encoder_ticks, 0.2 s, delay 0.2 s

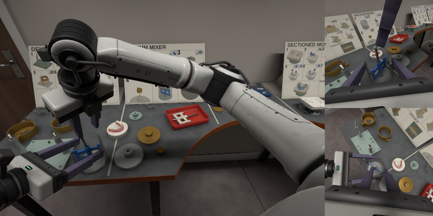R joints 86 18 -68 97 -110 98 51, 520 -14 161, 36 14 -92, 38 -93 1, 38. L joints 67 50 -88 112 -131 15 23, 530 9 76, 50 -78 -38, -84 -54 0, 95. Torso joints 332. Base. Head -30 37. Camera 145 -43 465, 69 -40 -60, -50 -86 0
3025,2256,1275,3156,793,3161,2630,38,2815,2613,1049,3317,557,2215,2312,95,332,0,0,2048,1704,2469

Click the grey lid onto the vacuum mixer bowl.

2941,2417,1293,3297,811,3141,2565,54,2818,2614,1048,3319,559,2216,2312,85,330,0,0,2048,1705,2469
